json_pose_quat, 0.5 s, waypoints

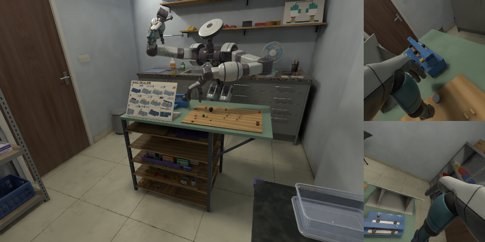R 650 -220 1370, -1 0 -100, 100 0 -1, 119, tips 21 -14 152, 30 130 154, 6 130 155. L 646 159 921, 1 0 -100, -16 99 0, 79, tips 21 -11 153, 33 -111 155, 9 -110 154. Base. Camera 1874 995 1395, -71 -57 -41, -61 79 -4
{"right": {"position": [0.650, -0.220, 1.370], "rotation": [0.003, -0.707, -0.707, 0.001], "gripper": 0.119, "thumb": [0.021, -0.014, 0.152], "index": [0.030, 0.130, 0.154], "middle": [0.006, 0.130, 0.155]}, "left": {"position": [0.646, 0.159, 0.921], "rotation": [0.004, -0.079, 0.997, 0.001], "gripper": 0.079, "thumb": [0.021, -0.011, 0.153], "index": [0.033, -0.111, 0.155], "middle": [0.009, -0.110, 0.154]}, "base": [0.000, 0.000, 0.000]}

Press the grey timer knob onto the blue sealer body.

{"right": {"position": [0.649, -0.221, 1.370], "rotation": [0.000, -0.707, -0.707, -0.001]}, "left": {"position": [0.646, 0.160, 0.904], "rotation": [0.001, -0.047, 0.999, 0.001], "gripper": 0.047, "thumb": [0.021, -0.024, 0.153], "index": [0.034, -0.094, 0.155], "middle": [0.009, -0.092, 0.154]}, "base": [0.000, -0.001, 0.000]}
